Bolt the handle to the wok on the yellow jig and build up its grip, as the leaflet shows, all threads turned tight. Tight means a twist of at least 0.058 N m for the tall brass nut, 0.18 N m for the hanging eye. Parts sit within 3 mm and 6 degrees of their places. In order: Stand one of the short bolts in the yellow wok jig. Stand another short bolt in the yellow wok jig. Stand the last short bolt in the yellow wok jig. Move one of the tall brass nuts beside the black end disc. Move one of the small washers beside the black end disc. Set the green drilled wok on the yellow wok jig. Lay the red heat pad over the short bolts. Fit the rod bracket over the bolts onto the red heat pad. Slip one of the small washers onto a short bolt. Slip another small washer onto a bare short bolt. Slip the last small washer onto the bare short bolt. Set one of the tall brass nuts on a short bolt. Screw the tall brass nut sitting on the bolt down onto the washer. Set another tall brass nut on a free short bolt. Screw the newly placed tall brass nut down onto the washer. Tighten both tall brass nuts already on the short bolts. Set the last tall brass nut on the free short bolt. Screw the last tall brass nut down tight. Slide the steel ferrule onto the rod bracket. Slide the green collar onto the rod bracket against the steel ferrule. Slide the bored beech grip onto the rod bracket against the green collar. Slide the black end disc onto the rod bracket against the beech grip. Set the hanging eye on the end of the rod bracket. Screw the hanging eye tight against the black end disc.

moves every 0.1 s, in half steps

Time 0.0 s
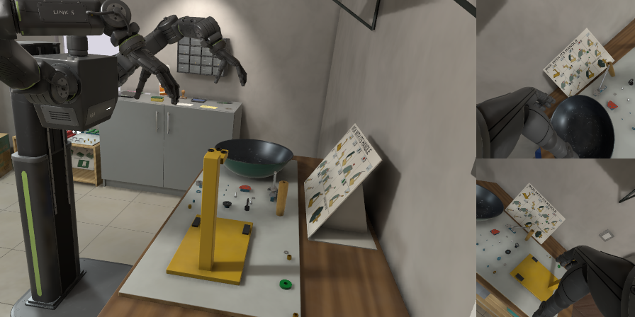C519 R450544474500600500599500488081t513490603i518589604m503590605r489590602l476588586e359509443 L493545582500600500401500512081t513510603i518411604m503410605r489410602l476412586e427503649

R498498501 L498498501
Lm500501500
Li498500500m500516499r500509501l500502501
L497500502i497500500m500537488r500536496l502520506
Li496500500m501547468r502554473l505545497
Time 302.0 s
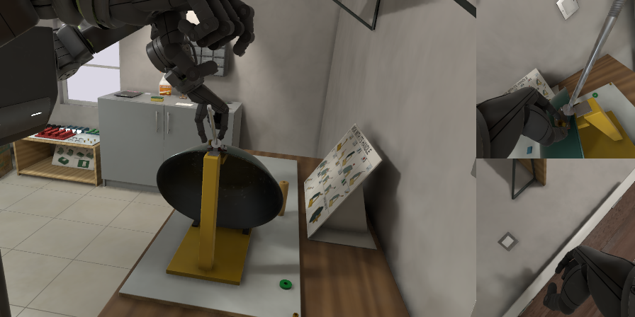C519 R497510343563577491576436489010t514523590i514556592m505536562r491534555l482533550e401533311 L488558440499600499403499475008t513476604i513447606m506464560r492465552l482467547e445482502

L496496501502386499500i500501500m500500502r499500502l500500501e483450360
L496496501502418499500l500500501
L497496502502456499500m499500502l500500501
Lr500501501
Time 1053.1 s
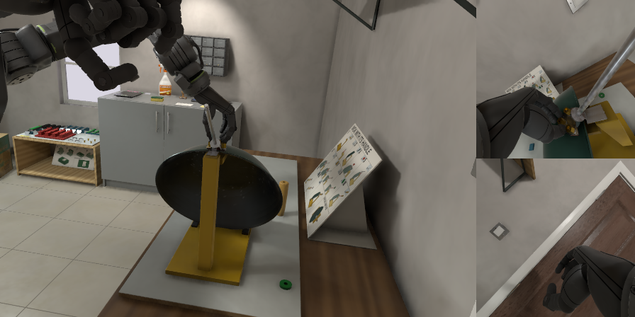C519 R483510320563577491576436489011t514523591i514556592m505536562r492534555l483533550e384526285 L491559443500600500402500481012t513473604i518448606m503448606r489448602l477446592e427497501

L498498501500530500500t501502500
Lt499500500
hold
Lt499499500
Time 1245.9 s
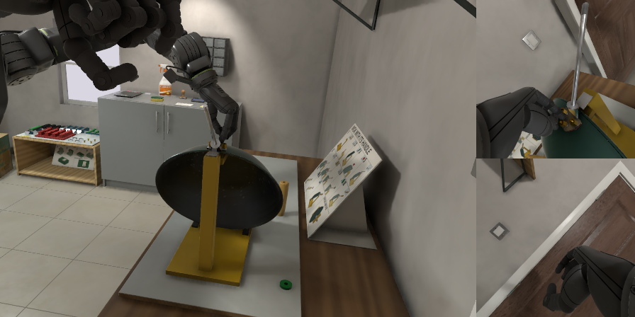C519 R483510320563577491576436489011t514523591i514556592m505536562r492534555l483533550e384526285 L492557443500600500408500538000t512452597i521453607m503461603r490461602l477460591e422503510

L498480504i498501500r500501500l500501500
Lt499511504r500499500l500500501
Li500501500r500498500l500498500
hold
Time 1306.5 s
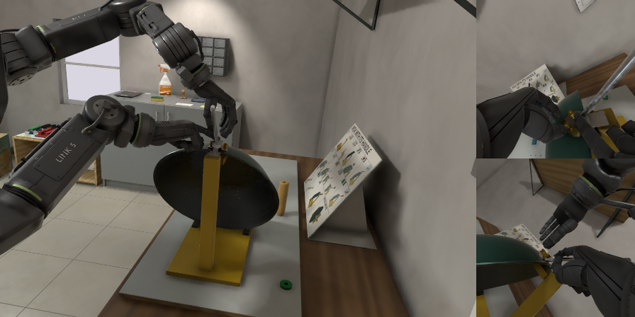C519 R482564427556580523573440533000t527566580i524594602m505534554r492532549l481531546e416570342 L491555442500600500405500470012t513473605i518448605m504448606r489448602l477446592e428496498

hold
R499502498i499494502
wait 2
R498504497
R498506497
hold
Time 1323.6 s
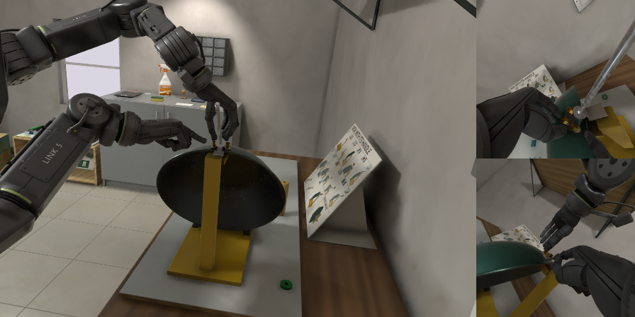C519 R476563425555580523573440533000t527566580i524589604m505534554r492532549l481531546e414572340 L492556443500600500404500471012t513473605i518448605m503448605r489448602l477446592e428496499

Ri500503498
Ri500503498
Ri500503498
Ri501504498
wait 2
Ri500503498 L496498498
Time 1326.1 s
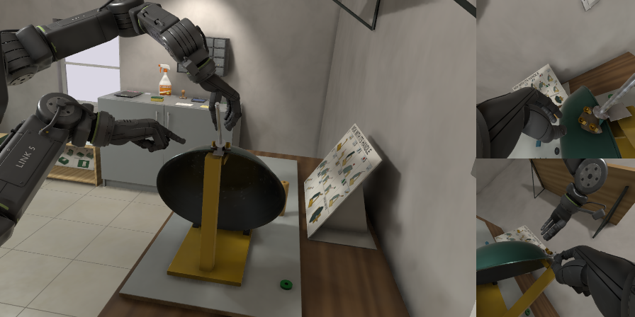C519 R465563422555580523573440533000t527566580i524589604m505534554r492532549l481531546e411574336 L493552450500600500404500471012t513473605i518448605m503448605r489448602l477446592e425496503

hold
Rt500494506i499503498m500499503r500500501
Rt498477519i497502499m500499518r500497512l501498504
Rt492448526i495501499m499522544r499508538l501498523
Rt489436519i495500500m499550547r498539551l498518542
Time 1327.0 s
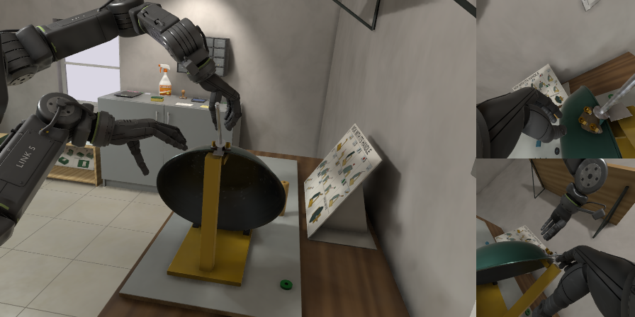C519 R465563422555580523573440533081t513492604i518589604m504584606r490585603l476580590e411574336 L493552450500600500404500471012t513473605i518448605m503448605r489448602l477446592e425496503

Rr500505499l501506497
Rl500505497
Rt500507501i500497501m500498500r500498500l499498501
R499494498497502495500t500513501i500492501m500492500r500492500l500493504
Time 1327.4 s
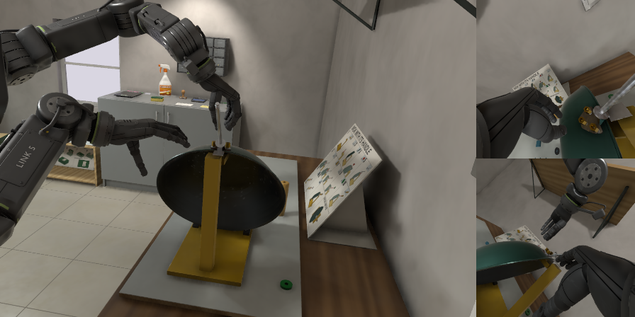C519 R465563422555580523573440533081t513491603i518588605m504589606r490589602l477586587e411574336 L493552450500600500404500471012t513473605i518448605m503448605r489448602l477446592e425496503

R503490501491502487500t500516501i500488501m500489500r500489500l500493504
R507484503484504477500t500513500i500489500m500489500r500489500l500493503
R512480504479504468500t500513500i500490500m500489500r500489500l500491502
R515476504476504463500t500513500i500490500m500488500r500489500l500490501
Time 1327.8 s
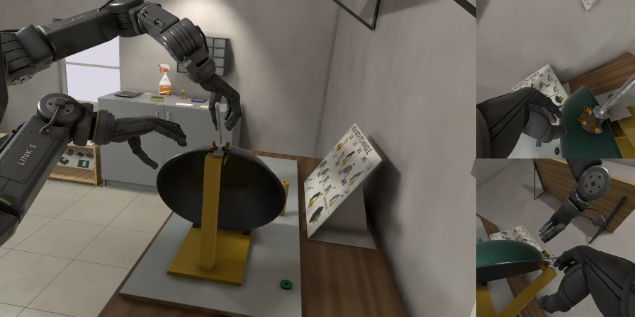C519 R466562422562576518568436535057t513507604i518575606m504577606r490577602l477578591e412573337 L493552450500600500404500471012t513473605i518448605m503448605r489448602l477446592e425496503

R515474504472506461500t500508500i500489500m500488500r500489500l500487500
R515474504472506461500t500505500i500490500m500489500r500489500l500495500e520478508
R515474504471506459500t500505499i500500499m500500499r500495500l500497500e519476507
R516476506471506459500t500499500i500498500m500498500l500498500e518478505
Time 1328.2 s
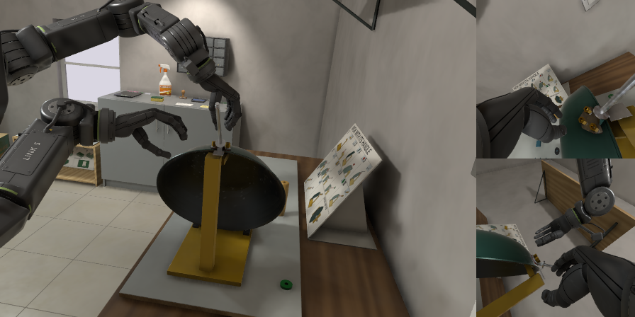C519 R470557423580560502552428546033t513518604i518563606m504563605r490563603l477566592e415570339 L493552450500600500404500471012t513473605i518448605m503448605r489448602l477446592e425496503

R516476506472506461500t500499500i500497500m500498500r500498500e515480504
R517476503473506460500t500503500i500493500m500495500e515480504
R517476503473504460500t500501500i500498500m500497500
R517476503471504459500t500504499i500498499
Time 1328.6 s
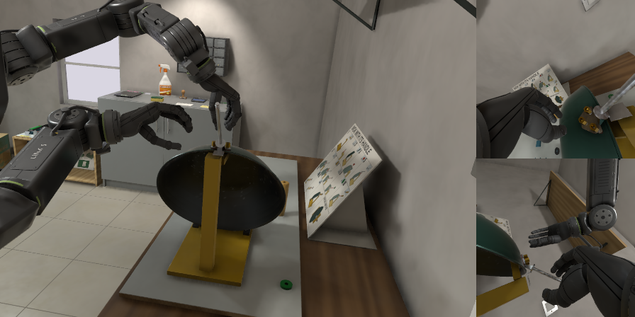C519 R474553423590542492539426555029t513519604i518560605m504561605r490562602l477563592e418566340 L493552450500600500404500471012t513473605i518448605m503448605r489448602l477446592e425496503

R519476504472506461500t500499500i500501500
R527480501473506463500
R539484498478504467500
R546490493486502478500
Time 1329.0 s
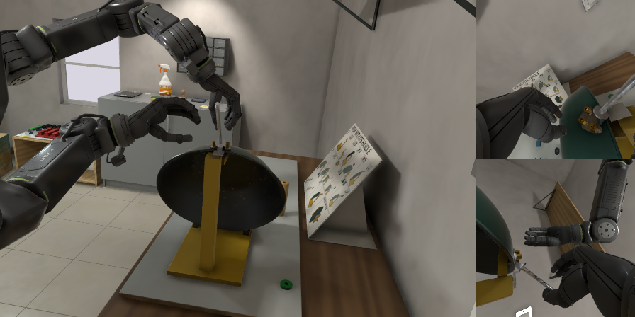C519 R478548424597519484524429566029t513519604i518560605m504560605r490561602l477563592e420563340 L493552450500600500404500471012t513473605i518448605m503448605r489448602l477446592e425496503

R547496491492502488500
R531500492e506486498
R514500496
hold
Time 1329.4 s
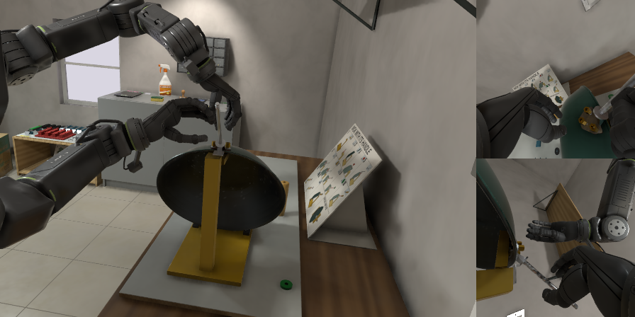C519 R485547423598510482520431569029t513519604i518560605m504560605r490561602l477563592e421561340 L494552450500600500404500471012t513473605i518448605m503448605r489448602l477446592e425496503

hold
hold
hold
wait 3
R507494496499498498500t500504500i500495500m500495500r500495500l500495500
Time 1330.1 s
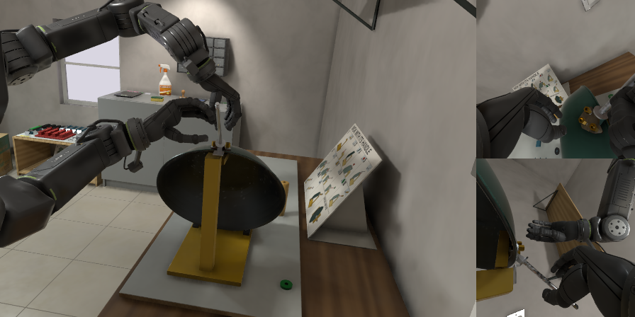C519 R486547423598511482520431569029t513519604i518560605m504560605r490561602l477563592e421561340 L493552450500600500404500471012t513473605i518448605m503448605r489448602l477446592e425496503

R516490494501496497500
R520490494
R518494495t500503499i500498499
R517498496t500500501i500499500
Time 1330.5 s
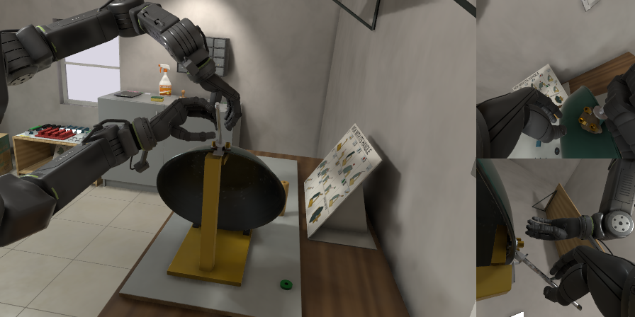C519 R489546423598510484518430570020t513523604i518555605m504556605r490556602l477558592e421560340 L494552450500600500404500471012t513473605i518448605m503448605r489448602l477446592e425496503

R514498496t500501500i500499500m500499500
Rt500505499i500497499m500498499
Rt500501500i500501500m499500500
Rt500499500m500501500
hold
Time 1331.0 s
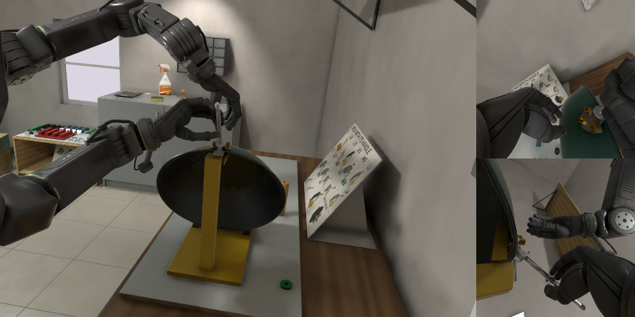C519 R491546422598510484518430570019t513524604i518555605m503555605r490556602l477558592e422560340 L493552450500600500404500471012t513473605i518448605m503448605r489448602l477446592e425496503

hold
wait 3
Rt500504500i500495500m500495500r500494500l500495500
hold
Ri500495500m500495500r500494500l500495500
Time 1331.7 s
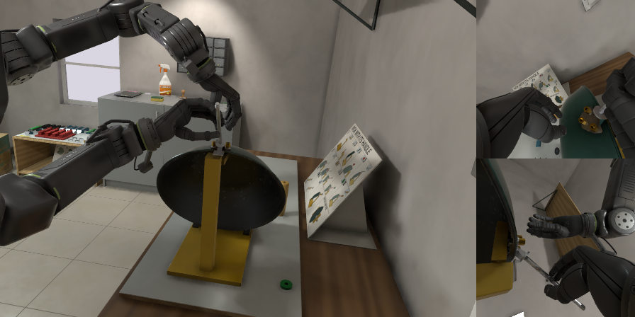C519 R491546422598510484518430570013t513526604i518552605m504552605r490551603l476554592e422560340 L493552450500600500404500471012t513473605i518448605m503448605r489448602l477446592e425496503

Rt500503500i500495500m500495500r500494500l501495500
Rt500503500i500495500m500495500r500494500l501495500
Rt500503500i500495500m500495500r500494499l500495500
Rt500503501i500499500m500500499r500500499l500495500
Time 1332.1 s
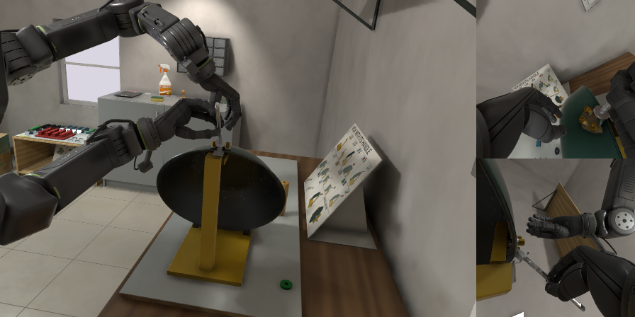C519 R491546423598509484518430570007t513529604i518548606m504548606r490547603l477549592e422559340 L493552450500600500404500471012t513473605i518448605m503448605r489448602l477446592e425496503

Rt500504500m500501499l500495500
Rt500501499i500497499m500498499r500498499l500494500
Rt500506498i500493498m500495499r500498499
Rt501510496i499490497m500493498r500497499
Rt501513495i499490496r500497499
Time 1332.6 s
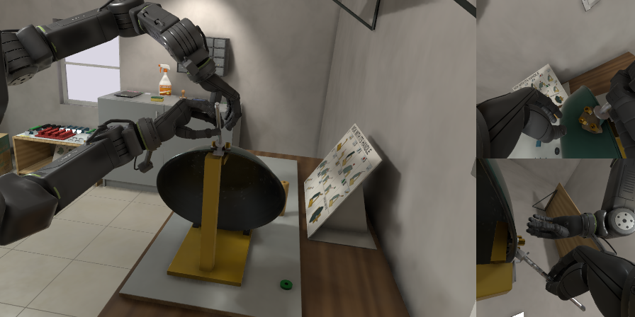C519 R491546422598509484518431570004t513530604i518547606m504548606r489547602l476542592e422559340 L493552450500600500404500471012t513473605i518448605m503448605r489448602l477446592e425496503

Rt501513495i499490496m500494498
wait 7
R494498499500502500500
R493498500500504500500
R491496501500506500500
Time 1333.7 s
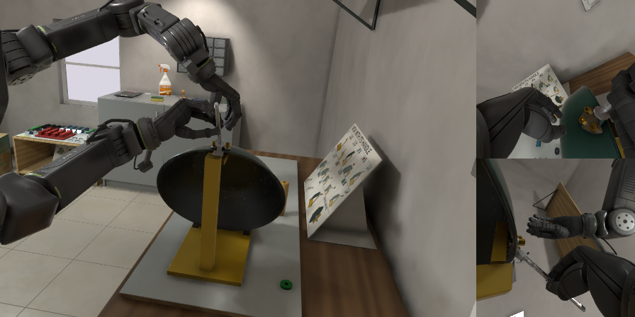C519 R491546423598509483519431570003t513531604i517546605m503547606r489547602l476542592e422560340 L493552450500600500404500471012t513473605i518448605m503448605r489448602l477446592e425496503

R489496502
R491496501500504500500
hold
hold
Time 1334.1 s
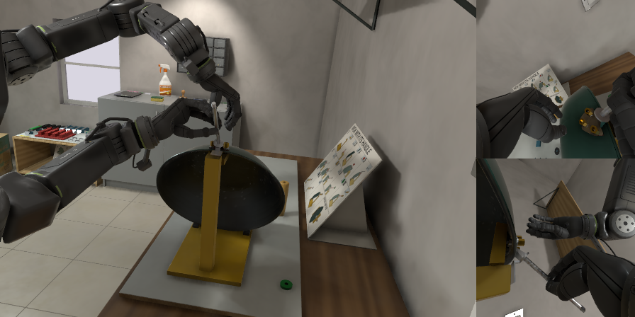C519 R490546423598510481521431569003t513530604i517546605m503546606r489546602l476542592e422560342 L493552450500600500404500471012t513473605i518448605m503448605r489448602l477446592e425496503

hold
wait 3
R494496502499502503500
R493496504499506503500
R492496506499508503500
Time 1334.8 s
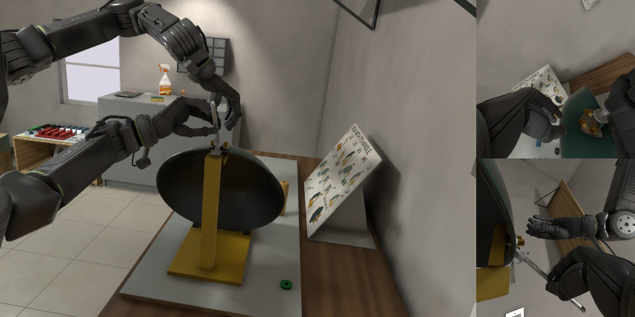C519 R489546423597511479523431569003t513530604i517545605m503546606r489546602l476542592e422560342 L493552450500600500404500471012t513473605i518448605m503448605r489448602l477446592e425496503

R492496506499508503500
R492496503498506501500
hold
hold
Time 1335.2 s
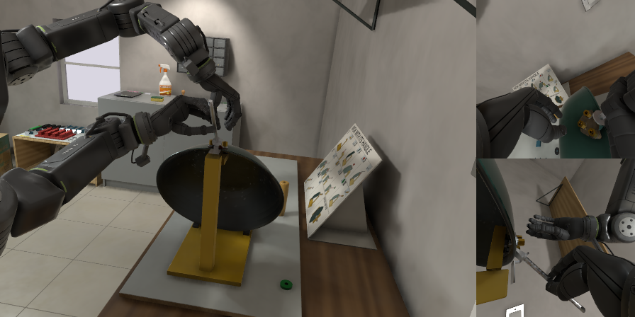C519 R489546424596511475526432569003t513530604i517545605m503546606r489546602l476542592e422560345 L493552450500600500404500471012t513473605i518448605m503448605r489448602l477446592e425496503

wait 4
R496498498501502502500
R497498499502504503500t501515494i500492497r500499500
R497498499502506503500
R499498498502508503500
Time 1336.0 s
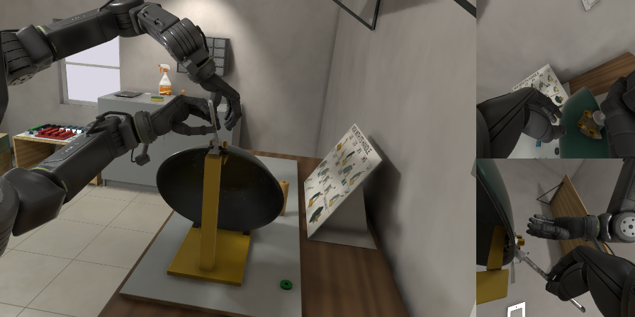C519 R489546424596513474527432568003t513530604i518545605m503546606r489546602l476542592e422560346 L493552450500600500404500471012t513473605i518448605m503448605r489448602l477446592e425496503

R497498499501508504500
hold
R498496497499504503500
R498498497e497508507
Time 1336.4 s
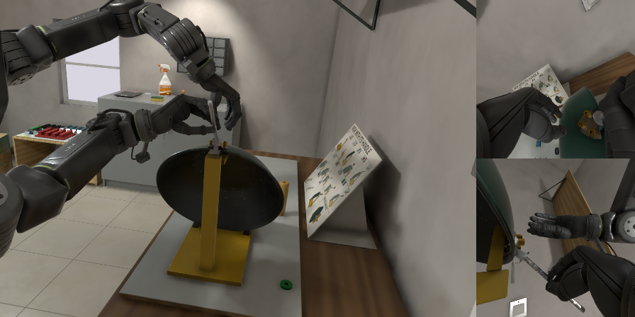C519 R489546424594515470532433567003t513530604i518545605m503546606r489546602l476542592e422561347 L493552450500600500404500471012t513473605i518448605m503448605r489448602l477446592e425496503

Re496508505
hold
hold
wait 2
R496498498501498497500
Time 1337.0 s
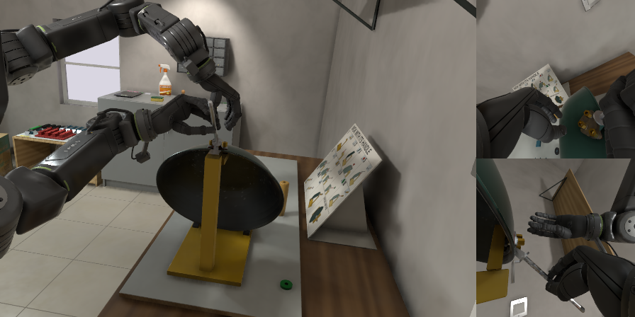C519 R489546424594515470532433567003t513530604i518545605m503546606r489546602l476542592e422562348 L493552450500600500404500471012t513473605i518448605m503448605r489448602l477446592e425496503

R498498497501496497500
R498498497501494497500
R498498497499494496500
R498498497499492496500
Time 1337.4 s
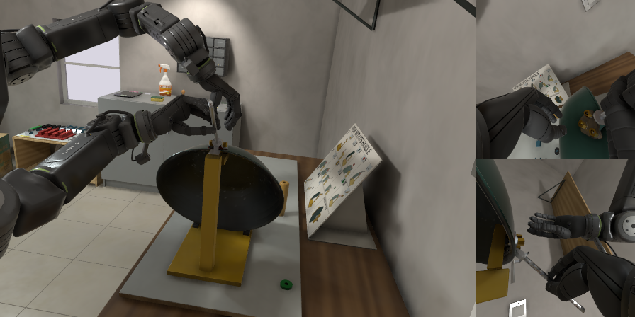C519 R489546424595514472529432568003t513530604i518545605m503546606r489546602l476542592e422562346 L493552450500600500404500471012t513473605i518448605m503448605r489448602l477446592e425496503

R496498498499492496500
hold
hold
hold
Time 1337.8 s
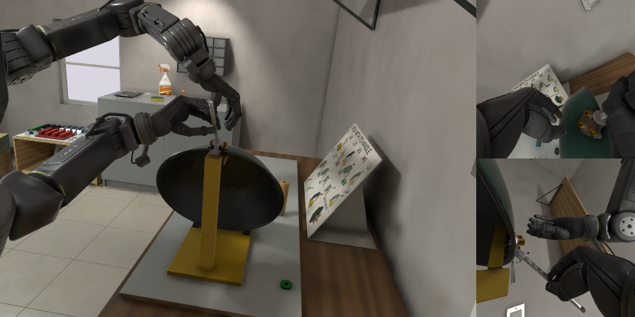C519 R489546424596512476526432569003t513530604i518545605m503546606r489546602l476542592e421562345 L493552450500600500404500471012t513473605i518448605m503448605r489448602l477446592e425496503

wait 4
R498498497502498499500
R499498496
hold
hold
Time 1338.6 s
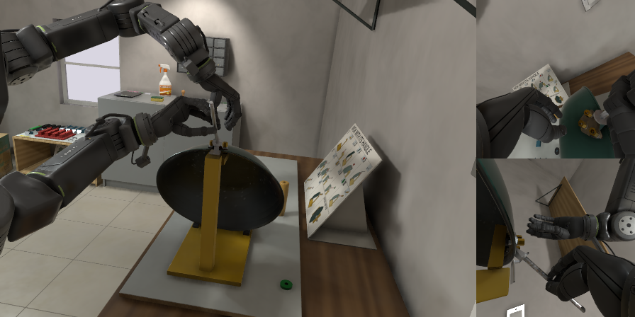C519 R489546423597512477525432569003t513530604i518545605m503546606r489546602l476542592e421562344 L493552450500600500404500471012t513473605i518448605m503448605r489448602l477446592e425496503

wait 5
R497498499
R497500499
R497500499503500501500
hold
R497500499
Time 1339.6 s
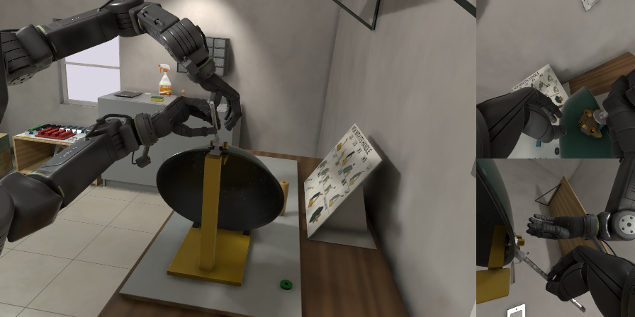C519 R489546423596512477525431568003t513530604i518545605m503546606r489546602l476542592e421562344 L493552450500600500404500471012t513473605i518448605m503448605r489448602l477446592e425496503

hold
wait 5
R496500498
hold
R494502499500504500500
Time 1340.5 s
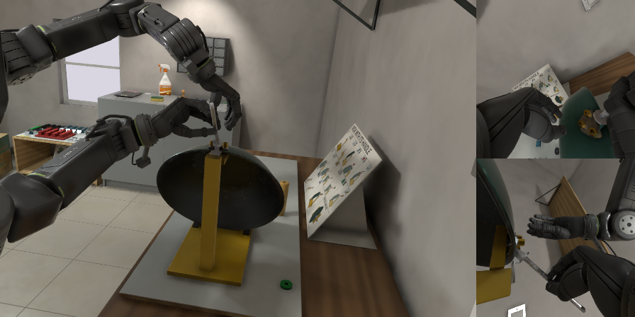C519 R489546424596512477525431568003t513530604i518545605m503546606r489546602l476542592e421562345 L493552450500600500404500471012t513473605i518448605m503448605r489448602l477446592e425496503

R493500500500506500500
R493500500500506500500
R493500500500506500500i499491497m501495497
hold
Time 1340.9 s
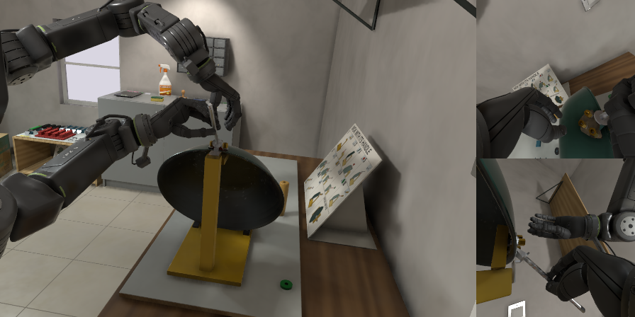C519 R489547423596512473528431567003t513530604i518546606m504546606r489546602l476542592e421563346 L493552450500600500404500471012t513473605i518448605m503448605r489448602l477446592e425496503

hold
hold
hold
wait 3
R494498499502502499500
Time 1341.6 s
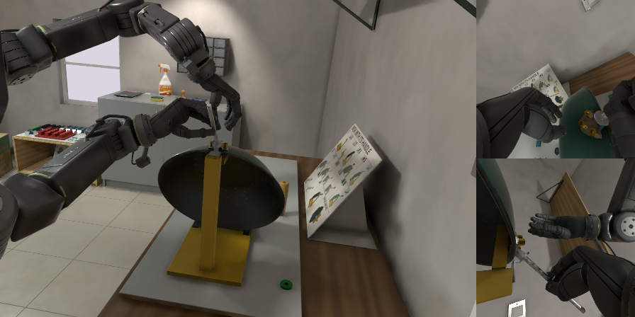C519 R489547423595512473528431567003t513530604i518545606m504546605r489546602l476542592e421563346 L493552450500600500404500471012t513473605i518448605m503448605r489448602l477446592e425496503

R494500499
hold
R494502499502502499500
hold
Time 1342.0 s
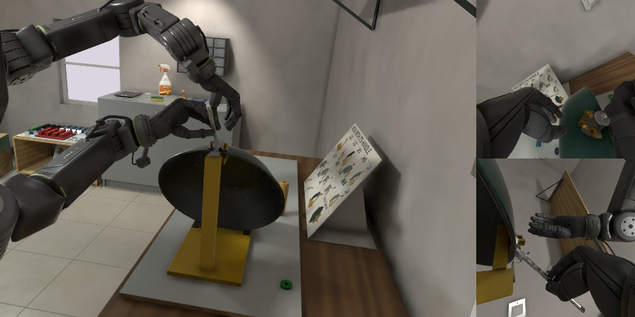C519 R489547423595512472528430566003t513530604i518545606m504546605r489546602l476542592e421564347 L494552450500600500404500471012t513473605i518448605m503448605r489448602l477446592e425496503

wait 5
Rt502514495i499491496r501498499l500499500
hold
hold
Lt500501500i500498501
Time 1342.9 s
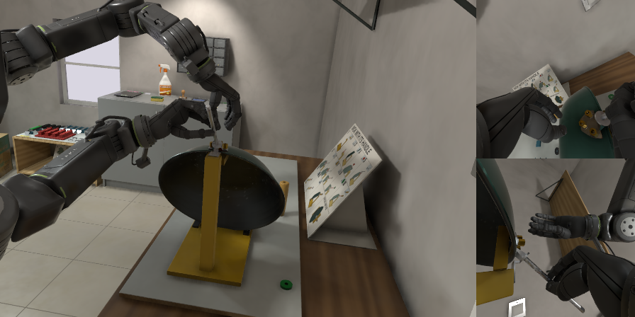C519 R488547424595512471529430566003t513530604i518545606m504546605r490546602l476541592e421564347 L493552450500600500404500471012t513473605i518448605m503448605r489448602l477446592e425496503

Lt499509501i499489502m500506495r501503498l501501500
Lt499522502i497476502m501515480r502515486l503510495
Lt500531499i496469498m502516465r502521468l506521481
Lt501529497i496474496m501508467r501514463l505519468
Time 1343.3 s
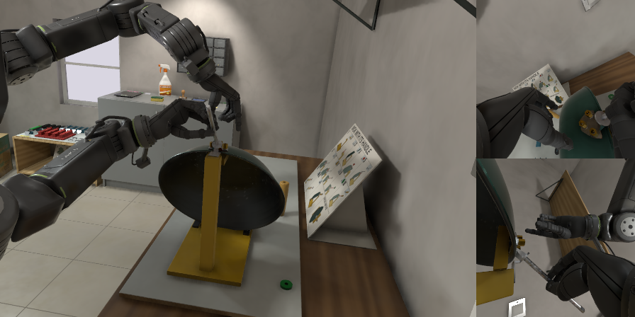C519 R488547423595512471529430566003t513530604i518545606m504546605r490546602l476541592e421564347 L493552450500600500404500471042t512497606i515421607m505465578r491467580l482462580e425496503

Rt503515495r500499500 Lm501501478r500503469l502509467
Lt500509498l500501479
Lm500500496r500498494l500499490
Lm500500498r501500498
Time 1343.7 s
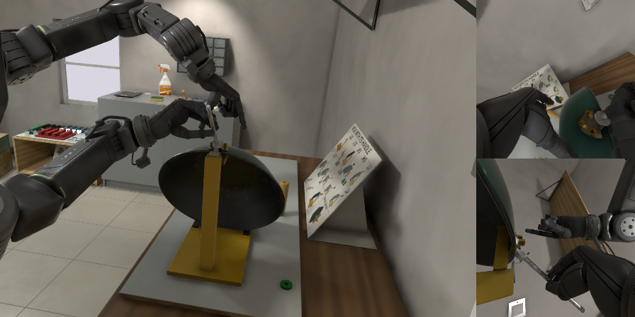C519 R488547423595512471529430566003t513530604i518546606m504546605r490546602l476541592e421564347 L493552450500600500404500471060t513510603i513411604m505464563r491466557l482467553e425496503

Lt500495501i500506501r501500498l500500497
L496500498497500499500t500489501i500511501
Rt503516494m499496499r500498499 L497500495494502499500t500487501i500511501r500500499
L496500493491502497500t500488500i500512500
L494500492488502496500t500489500i500513500
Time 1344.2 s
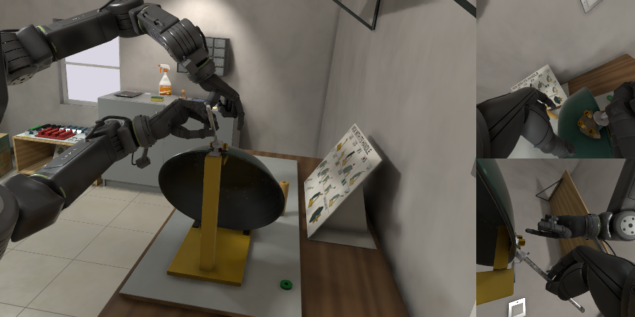C519 R488547423595512471529430566003t513530604i518546606m503546606r490546602l476541592e421564347 L493552449501600497404500472041t513497605i513424605m505464562r492466555l482467550e424497504

Rm501495497 L493502490485502496500t500488500i500512500
L495504489482502495500t500487500i500512500
L495504489481502496500t500490500i500512500
L495504489479502494500t500492500i500512500
